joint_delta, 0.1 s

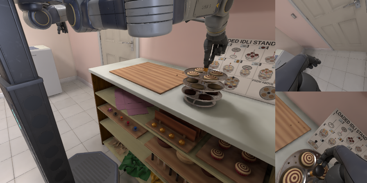R joints 97 90 -84 82 100 -61 -17, 433 -544 1075, 0 1 -100, 100 0 0, 34, tips 15 22 124, 24 71 125, 6 71 125, -10 41 65, -22 39 59. L joints -1 103 70 111 -73 -93 -72, 335 504 1167, 0 0 -100, -79 -61 0, 96, tips 15 12 123, 21 -106 124, 4 -106 125, -13 -107 122, -28 -104 102. Torso joints 632. Base. Camera -237 -687 1230, 70 56 -44, 62 -78 -1

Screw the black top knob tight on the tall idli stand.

R457475542397595393231501t500501500i500499500m500500500r500500500l500500500 L500502497498498499501500 T498 B500500500
